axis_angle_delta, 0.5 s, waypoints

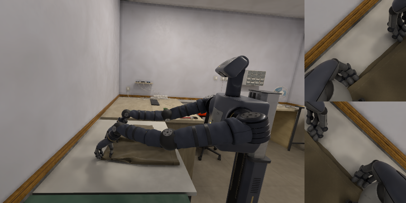R 754 -182 19, -7 5 -100, 94 32 -5, 39, tips 14 20 124, 21 73 125, 3 74 125, -12 74 122, -28 76 110. L 743 -6 18, -6 -8 -100, -99 12 5, 39, tips 15 -20 124, 22 -74 125, 4 -74 125, -13 -74 122, -28 -76 109. Base. Camera 452 770 532, 3 -98 -20, -100 -5 6

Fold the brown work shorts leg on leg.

right position: 0.0 -0.1 -0.4; rotation: -0.21 -0.90 -0.38 0.1; gripper: 3.3; thumb: 0.1 0.7 -0.1; index: 0.0 -0.4 -0.1; middle: 0.0 -0.2 0.0; ring: 0.0 -0.4 0.0; little: 0.0 -0.4 0.0
left position: 0.0 0.0 -0.4; gripper: 3.4; thumb: 0.0 -0.7 -0.1; index: -0.1 0.4 0.0; middle: 0.0 0.2 0.0; ring: 0.0 0.3 0.0; little: 0.0 0.3 0.0
base: 0.0 0.0 0.0
